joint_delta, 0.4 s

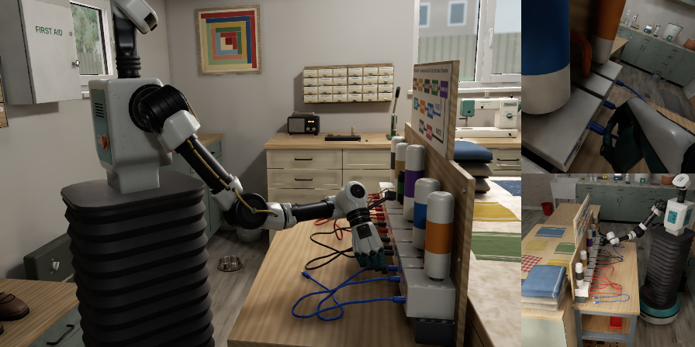R joints 25 17 62 -25 -96 129, 454 -509 71, 25 -23 -94, -67 -75 0, 0, tips 17 37 106, 19 51 108, 7 46 62, -10 43 56, -22 42 51. Torso joints 425. Base. Camera -399 -1220 593, 54 81 -22, 83 -56 -4

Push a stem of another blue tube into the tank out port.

R494502513500494501500t504524482i506477478m500499501r500500500l500499501 B501500500
